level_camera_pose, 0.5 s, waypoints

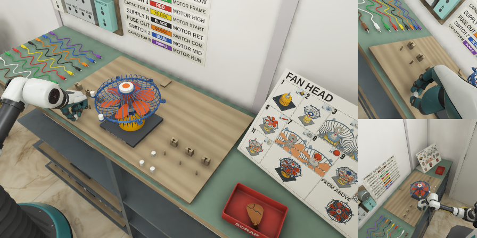R -354 685 664, 0 100 1, 22 0 98, 6, tips 16 35 124, 23 56 125, 7 57 125, -10 40 59, -21 40 53. Base. Camera 731, 1 72 69, 100 -1 0
R411671416500600501522500598006t500500500i500500500m500500500r500500500l500500500 B500500500

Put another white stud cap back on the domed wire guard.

R424652431495600501552502586000t500507498i499496499m500496498r499502498l500501498
